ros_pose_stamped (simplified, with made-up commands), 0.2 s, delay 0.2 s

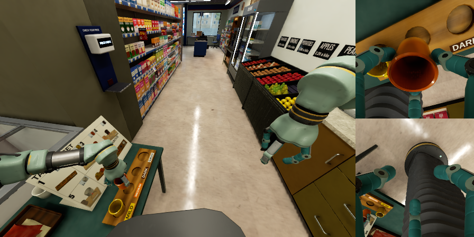R 308 -330 435, 0 0 -100, -100 9 0, 60, tips 0 -38 147, 33 19 147, -33 19 146. L 416 251 138, 0 1 -100, 99 -16 0, 54, tips 0 34 147, 32 -19 147, -30 -17 146. Base. Head -5 38. Camera 108 -9 759, 78 -7 -62, -9 -100 0
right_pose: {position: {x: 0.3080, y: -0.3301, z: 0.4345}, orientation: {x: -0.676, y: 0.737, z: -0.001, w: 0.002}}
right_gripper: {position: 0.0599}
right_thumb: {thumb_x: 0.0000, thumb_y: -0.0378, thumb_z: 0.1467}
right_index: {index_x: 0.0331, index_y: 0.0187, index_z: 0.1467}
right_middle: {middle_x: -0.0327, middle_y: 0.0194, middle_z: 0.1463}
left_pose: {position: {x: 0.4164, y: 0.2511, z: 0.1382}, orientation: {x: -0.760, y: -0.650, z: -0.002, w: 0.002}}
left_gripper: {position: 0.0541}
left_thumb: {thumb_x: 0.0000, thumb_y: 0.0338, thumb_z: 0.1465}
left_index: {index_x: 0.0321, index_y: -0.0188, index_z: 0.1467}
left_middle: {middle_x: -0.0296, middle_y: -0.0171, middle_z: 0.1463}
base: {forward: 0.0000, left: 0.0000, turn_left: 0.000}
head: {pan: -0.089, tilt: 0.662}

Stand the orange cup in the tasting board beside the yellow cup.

right_pose: {position: {x: 0.3115, y: -0.3297, z: 0.4335}, orientation: {x: -0.676, y: 0.737, z: 0.000, w: 0.001}}
right_gripper: {position: 0.0598}
right_thumb: {thumb_x: 0.0000, thumb_y: -0.0371, thumb_z: 0.1466}
right_index: {index_x: 0.0331, index_y: 0.0188, index_z: 0.1467}
right_middle: {middle_x: -0.0331, middle_y: 0.0195, middle_z: 0.1464}
left_pose: {position: {x: 0.4190, y: 0.2509, z: 0.1372}, orientation: {x: -0.760, y: -0.650, z: -0.001, w: 0.002}}
left_gripper: {position: 0.0395}
left_thumb: {thumb_x: 0.0010, thumb_y: 0.0228, thumb_z: 0.1435}
left_index: {index_x: 0.0161, index_y: -0.0088, index_z: 0.1407}
left_middle: {middle_x: -0.0173, middle_y: -0.0097, middle_z: 0.1423}
base: {forward: 0.0003, left: 0.0000, turn_left: 0.000}
